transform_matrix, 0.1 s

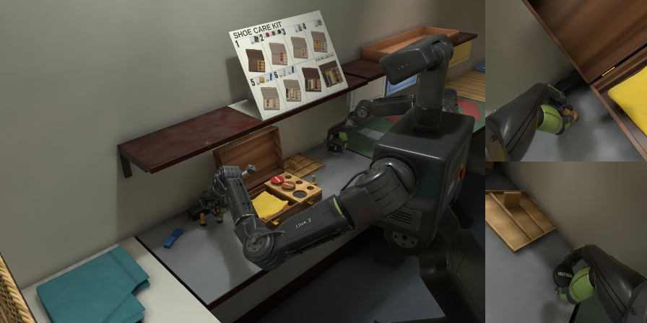R 495 -483 28, 1 1 -100, 100 4 1, 43, tips 15 17 124, 23 75 125, 6 74 125, -10 42 56, -22 42 51. L 607 165 45, 0 -1 -100, -98 22 0, 5, tips 16 -36 124, 23 -58 126, 6 -54 125, -10 -41 57, -22 -40 52. Base. Camera -245 1056 913, 56 -68 -48, -79 -60 -6
right matrix: -0.043 0.999 0.007 0.495 0.999 0.043 0.007 -0.483 0.006 0.008 -1.000 0.028; gripper: 0.043; thumb: 0.015 0.017 0.124; index: 0.023 0.075 0.125; middle: 0.006 0.074 0.125; ring: -0.010 0.042 0.056; little: -0.022 0.042 0.051
left matrix: -0.219 -0.976 -0.004 0.607 -0.976 0.219 -0.009 0.165 0.010 0.002 -1.000 0.045; gripper: 0.005; thumb: 0.016 -0.036 0.124; index: 0.023 -0.058 0.126; middle: 0.006 -0.054 0.125; ring: -0.010 -0.041 0.057; little: -0.022 -0.040 0.052
base: 0.000 0.000 0.000

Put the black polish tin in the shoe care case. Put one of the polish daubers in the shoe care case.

right matrix: -0.043 0.999 -0.002 0.494 0.999 0.043 0.010 -0.481 0.010 -0.002 -1.000 0.037; gripper: 0.028; thumb: 0.016 0.034 0.122; index: 0.022 0.066 0.123; middle: 0.006 0.066 0.123; ring: -0.010 0.043 0.055; little: -0.021 0.041 0.052
left matrix: -0.219 -0.976 -0.005 0.606 -0.976 0.219 -0.010 0.165 0.011 0.003 -1.000 0.051; gripper: 0.000; thumb: 0.016 -0.047 0.121; index: 0.022 -0.051 0.123; middle: 0.005 -0.050 0.123; ring: -0.010 -0.042 0.057; little: -0.021 -0.040 0.052
